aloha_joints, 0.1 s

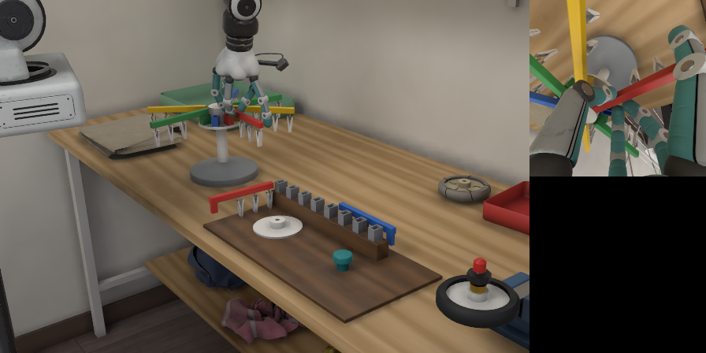R joints -14 32 113 22 38 162, 519 170 965, -6 22 -97, -97 -25 0, 14, tips 0 -16 146, 90 -29 144, 8 12 146, -8 12 146, -90 -29 144. Torso joints 770. Base. Camera 73 -1281 1387, 31 88 -36, 94 -35 -5
[-0.237, 0.550, 1.970, 0.378, 0.659, 2.825, 0.09, 0.000, -0.016, 0.146, 0.090, -0.029, 0.144, 0.008, 0.012, 0.146, -0.008, 0.012, 0.146, -0.090, -0.029, 0.144, 0.770, 0.000, 0.000, 0.000]

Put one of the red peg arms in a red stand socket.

[-0.193, 0.516, 1.953, 0.338, 0.736, 2.735, 0.11, 0.000, -0.017, 0.146, 0.095, -0.031, 0.142, 0.009, 0.014, 0.146, -0.010, 0.013, 0.146, -0.094, -0.031, 0.142, 0.770, 0.000, 0.000, 0.000]
